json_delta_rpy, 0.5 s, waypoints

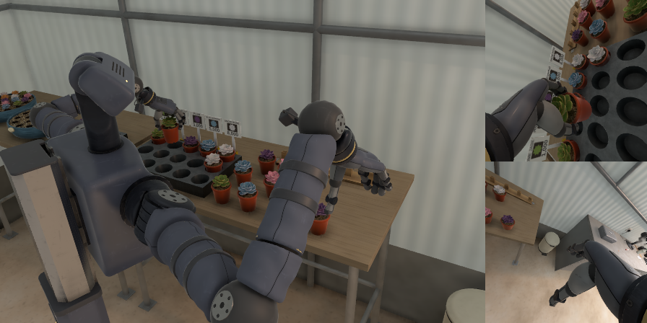R 364 -450 389, 0 0 -100, 100 0 0, 96, tips 15 -12 123, 21 106 124, 4 106 125, -13 107 122, -28 104 102. L 451 519 183, 13 24 -96, -88 47 0, 62, tips 15 -8 124, 24 -84 126, 6 -85 125, -10 -43 56, -22 -41 51. Base. Camera -200 -906 875, 50 72 -49, 80 -59 -6

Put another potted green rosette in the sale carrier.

{"right": {"position": {"x": 0.0, "y": -0.4, "z": -0.1}, "thumb": {"thumb_x": 0.0, "thumb_y": 0.1, "thumb_z": 0.0}}, "left": {"position": {"x": -52.1, "y": 130.8, "z": -15.6}, "rotation": {"roll": 0.0, "pitch": 0.4, "yaw": 0.0}, "grip": 0.49, "thumb": {"thumb_x": -0.2, "thumb_y": -14.0, "thumb_z": -0.9}, "index": {"index_x": -0.8, "index_y": 6.7, "index_z": -0.2}, "middle": {"middle_x": 0.1, "middle_y": 7.8, "middle_z": -1.0}, "ring": {"ring_x": -0.4, "ring_y": 0.5, "ring_z": -0.2}, "little": {"little_x": 0.4, "little_y": 0.0, "little_z": -0.1}}, "base": {"forward": 0.1, "left": 0.0, "turn_left": 0.0}}
